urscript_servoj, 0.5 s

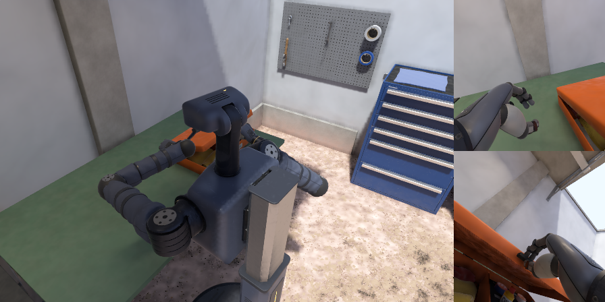R joints 139 143 -139 114 2 15 49, 434 -512 975, 92 -4 -40, 40 2 92, 5, tips 16 47 123, 23 67 125, 7 67 125, -10 43 55, -22 42 51. L joints 81 -2 -87 102 23 -95 117, 515 -170 992, 35 -37 -86, -93 -24 -28, 30, tips 15 -24 124, 24 -69 125, 7 -70 125, -10 -40 66, -21 -39 59. Torso joints 651. Base. Camera -388 546 1803, 51 -63 -58, -77 -63 1
servoj([2.4219, 2.4882, -2.4281, 1.9971, 0.0370, 0.2595, 0.8525]) # right
rq_move(243) # right
set_thumb([0.016, 0.047, 0.123]) # right
set_index([0.023, 0.067, 0.125]) # right
set_middle([0.007, 0.067, 0.125]) # right
set_ring([-0.010, 0.043, 0.055]) # right
set_little([-0.022, 0.042, 0.051]) # right
servoj([1.4177, -0.0272, -1.5232, 1.7754, 0.4009, -1.6534, 2.0468]) # left
rq_move(175) # left
set_thumb([0.015, -0.024, 0.124]) # left
set_index([0.024, -0.069, 0.125]) # left
set_middle([0.007, -0.070, 0.125]) # left
set_ring([-0.010, -0.040, 0.066]) # left
set_little([-0.021, -0.039, 0.059]) # left
set_torso([0.651])
set_base([0.000, 0.000, 0.0000])

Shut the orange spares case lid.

servoj([2.4594, 2.5606, -2.4835, 1.9152, 0.0884, 0.4033, 0.7391]) # right
rq_move(255) # right
set_thumb([0.017, 0.061, 0.117]) # right
set_index([0.023, 0.061, 0.123]) # right
set_middle([0.006, 0.062, 0.122]) # right
set_ring([-0.011, 0.044, 0.055]) # right
servoj([1.4194, -0.0279, -1.5215, 1.7759, 0.4023, -1.6551, 2.0460]) # left
rq_move(174) # left
set_middle([0.006, -0.070, 0.125]) # left
set_little([-0.022, -0.039, 0.060]) # left
set_torso([0.650])
set_base([0.000, 0.000, -0.0002])
